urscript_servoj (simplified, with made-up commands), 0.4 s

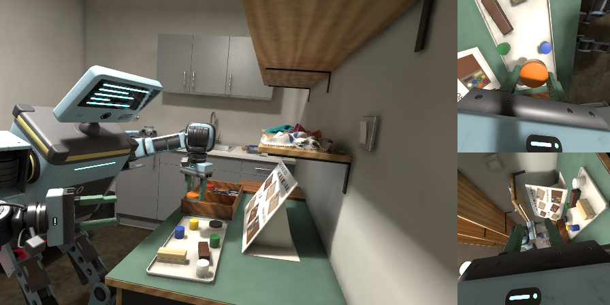R joints 109 85 -83 128 20 11 -25, 506 -230 1012, 60 80 1, 1 0 -100, 44. L joints 140 26 -92 90 -75 96 -35, 536 107 966, 0 0 -100, -99 16 0, 53. Torso joints 313. Base. Camera 959 -644 1259, -37 92 -15, 92 39 9
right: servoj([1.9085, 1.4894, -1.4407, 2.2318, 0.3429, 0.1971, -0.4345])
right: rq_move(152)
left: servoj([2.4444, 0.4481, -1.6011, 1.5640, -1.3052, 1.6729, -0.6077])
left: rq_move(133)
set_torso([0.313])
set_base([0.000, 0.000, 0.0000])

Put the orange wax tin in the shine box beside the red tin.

right: servoj([1.9127, 1.4897, -1.4420, 2.2324, 0.3386, 0.1959, -0.4284])
left: servoj([2.4165, 0.6488, -1.6152, 1.7258, -1.3373, 1.6611, -0.7073])
left: rq_move(156)
